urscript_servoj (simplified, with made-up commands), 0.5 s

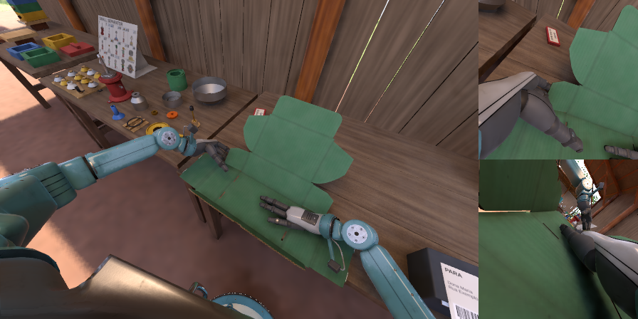R joints 19 23 -35 92 73 -49 -63, 421 -32 730, 13 35 -93, 22 90 37, 31, tips 56 104 75, 27 144 96, 5 154 101. L joints 39 51 -47 89 93 -39 46, 527 198 834, -11 -88 -47, -90 -11 41, 72, tips 15 12 123, 15 -106 123, 6 -44 75. Torso joints 282. Base. Head 20 50. Camera 149 26 1333, 61 22 -76, 34 -94 0
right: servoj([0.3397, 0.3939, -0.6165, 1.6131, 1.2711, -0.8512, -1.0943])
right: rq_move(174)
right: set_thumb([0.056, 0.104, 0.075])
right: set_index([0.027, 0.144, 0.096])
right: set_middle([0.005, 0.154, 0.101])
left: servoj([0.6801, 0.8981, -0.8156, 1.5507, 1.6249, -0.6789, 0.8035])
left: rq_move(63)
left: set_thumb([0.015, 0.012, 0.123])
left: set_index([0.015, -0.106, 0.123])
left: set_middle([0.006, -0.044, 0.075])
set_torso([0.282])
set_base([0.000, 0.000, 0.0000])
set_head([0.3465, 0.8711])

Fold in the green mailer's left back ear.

right: servoj([0.3584, 0.3899, -0.6434, 1.5934, 1.1903, -0.8722, -1.0335])
right: rq_move(214)
right: set_thumb([0.056, 0.103, 0.075])
right: set_index([0.024, 0.131, 0.109])
right: set_middle([0.007, 0.139, 0.115])
left: servoj([0.6316, 1.0376, -0.8225, 1.8534, 1.4555, -0.6284, 1.1036])
left: rq_move(67)
left: set_thumb([0.016, 0.012, 0.123])
left: set_index([0.015, -0.104, 0.124])
